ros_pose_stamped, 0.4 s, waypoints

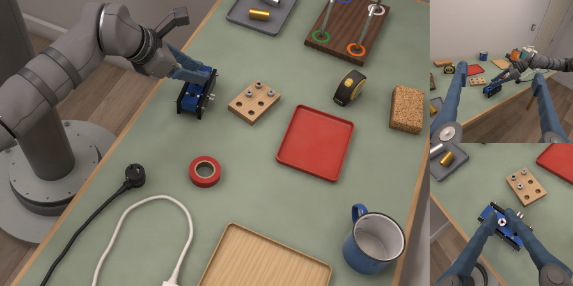R 500 -247 78, 63 29 -72, 42 -91 0, 15. L 400 32 322, 35 -93 -7, -93 -36 5, 124. Camera 468 -910 787, 7 56 -82, 100 -5 5
right_pose: {position: {x: 0.4997, y: -0.2473, z: 0.0785}, orientation: {x: -0.906, y: -0.200, z: -0.364, w: 0.079}}
right_gripper: {position: 0.0146}
left_pose: {position: {x: 0.3997, y: 0.0315, z: 0.3221}, orientation: {x: 0.613, y: -0.399, z: 0.551, w: 0.403}}
left_gripper: {position: 0.1240}

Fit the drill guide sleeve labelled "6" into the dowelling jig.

right_pose: {position: {x: 0.4997, y: -0.2479, z: 0.0701}, orientation: {x: -0.907, y: -0.199, z: -0.364, w: 0.079}}
right_gripper: {position: 0.0081}
